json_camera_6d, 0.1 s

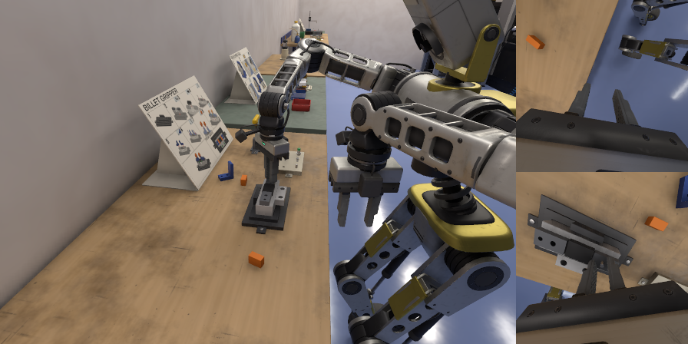R 37 11 873, 1 88 48, -45 -43 78, 19. L 185 89 578, 0 88 48, 100 0 0, 40. Base. Camera 507, 0 -88 -48
{"right": {"position": [0.037, 0.011, 0.873], "rotation": [-0.894, 0.221, -0.389, -0.447, -0.429, 0.785], "gripper": 0.019}, "left": {"position": [0.185, 0.089, 0.578], "rotation": [0.004, -0.480, 0.877, 1.000, 0.002, -0.003], "gripper": 0.040}, "base": [0.000, 0.000, 0.000]}

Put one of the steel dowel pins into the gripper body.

{"right": {"position": [0.041, -0.007, 0.870], "rotation": [-0.902, 0.214, -0.375, -0.432, -0.433, 0.791], "gripper": 0.019}, "left": {"position": [0.184, 0.089, 0.578], "rotation": [0.004, -0.480, 0.877, 1.000, 0.003, -0.003], "gripper": 0.040}, "base": [0.000, 0.000, 0.000]}
